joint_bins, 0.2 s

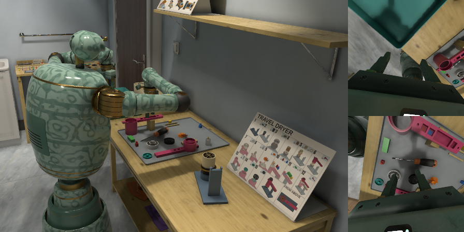R joints 92 24 -78 107 129 -125 18, 449 -67 156, 0 0 -100, 95 31 0, 48. L joints 108 64 -86 117 140 -122 105, 439 301 210, 0 0 -100, 19 -98 0, 80. Torso joints 272. Base. Camera -628 -1230 792, 68 63 -38, 68 -73 3

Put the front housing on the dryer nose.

123 116 130 117 125 123 103 112 128 128 128 128 128 128 128 186 128 128 128 128
